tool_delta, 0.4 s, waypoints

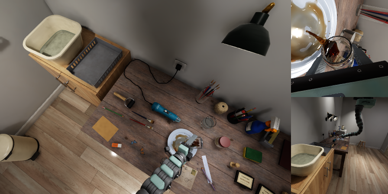R 294 899 61, 70 45 56, -3 -77 64, 66. Base. Camera 1728, 0 93 36, 100 0 0

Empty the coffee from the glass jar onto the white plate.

R505503498497498483490
